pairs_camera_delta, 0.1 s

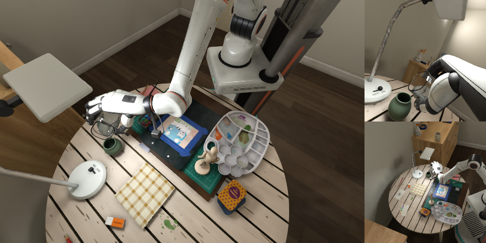R -288 16 552, -64 50 58, -77 -48 -43, 73, tips 22 20 177, 30 113 178, 5 114 178, -18 114 173, -39 111 155. Camera 596, 0 -50 -86

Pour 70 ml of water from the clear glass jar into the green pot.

position x=+0 y=-1 z=-1 rotation rx=+0.0 ry=+0.0 rz=+0.0 grip=-15 thumb thumb_x=+0 thumb_y=+39 thumb_z=-8 index index_x=-1 index_y=-21 index_z=-3 middle middle_x=+0 middle_y=-12 middle_z=-2 ring ring_x=+0 ring_y=-5 ring_z=-1 little little_x=+0 little_y=+0 little_z=+0
